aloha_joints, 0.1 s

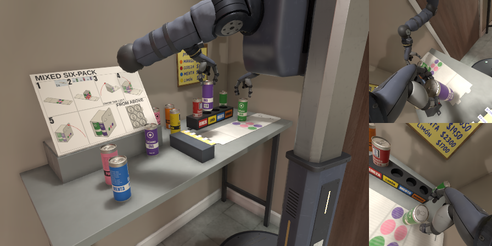R joints 22 42 -34 112 32 -69 27, 516 -206 966, 0 0 -100, 96 27 0, 68, tips 15 5 124, 24 88 125, 6 88 125, -10 41 60, -22 40 55. L joints 55 49 -60 121 88 -69 -26, 399 95 1078, 0 0 -100, -2 100 0, 46, tips 16 -15 124, 24 -75 125, 6 -76 125, -10 -43 56, -22 -41 51. Torso joints 832. Base. Camera -522 621 1254, 86 -38 -33, -41 -91 -3
[0.966, 0.861, -1.050, 2.119, 1.532, -1.213, -0.447, 0.47, 0.016, -0.015, 0.124, 0.024, -0.075, 0.125, 0.006, -0.076, 0.125, -0.010, -0.043, 0.056, -0.022, -0.041, 0.051, 0.385, 0.739, -0.602, 1.962, 0.558, -1.208, 0.473, 0.71, 0.015, 0.005, 0.124, 0.024, 0.088, 0.125, 0.006, 0.088, 0.125, -0.010, 0.041, 0.060, -0.022, 0.040, 0.055, 0.832, 0.000, 0.000, 0.000]

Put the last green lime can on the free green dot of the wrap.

[0.981, 0.670, -1.116, 1.956, 1.495, -1.233, -0.547, 0.32, 0.017, -0.041, 0.118, 0.022, -0.063, 0.123, 0.006, -0.062, 0.121, -0.010, -0.043, 0.055, -0.021, -0.041, 0.052, 0.476, 0.722, -0.576, 1.866, 0.602, -1.240, 0.451, 0.72, 0.016, 0.004, 0.124, 0.024, 0.089, 0.125, 0.006, 0.089, 0.125, -0.010, 0.042, 0.063, -0.021, 0.039, 0.056, 0.832, 0.000, 0.000, 0.000]
